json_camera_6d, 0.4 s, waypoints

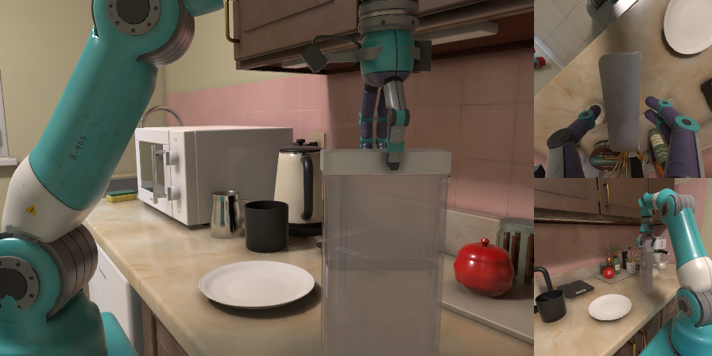R 127 -27 447, 1 99 15, 2 -15 99, 56, tips 0 -36 122, 10 34 123, -10 34 123. Camera 302, -1 -99 -15
{"arm": {"position": [0.127, -0.027, 0.447], "rotation": [-1.000, 0.007, 0.024, 0.022, -0.150, 0.988], "gripper": 0.056, "thumb": [0.000, -0.036, 0.122], "index": [0.010, 0.034, 0.123], "middle": [-0.010, 0.034, 0.123]}}

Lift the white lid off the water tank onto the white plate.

{"arm": {"position": [0.127, -0.022, 0.448], "rotation": [-1.000, 0.009, 0.023, 0.022, -0.150, 0.988], "gripper": 0.032, "thumb": [0.000, -0.024, 0.121], "index": [0.010, 0.025, 0.122], "middle": [-0.010, 0.025, 0.122]}}
